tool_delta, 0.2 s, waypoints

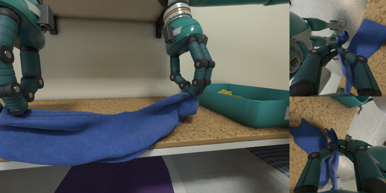R 101 36 272, 17 94 -29, 50 -33 -80, 0, tips 0 -6 144, 12 7 146, -12 7 146. L -155 35 145, 15 91 -38, -21 40 89, 0, tips 0 6 144, 12 -7 146, -12 -7 146. Base. Camera 897, 0 19 98, 100 0 0

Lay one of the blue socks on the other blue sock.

R502476508501501499500t500505498i500495498m500495498 L505524506507501508500t500495497i500504498m500505498 B500500500
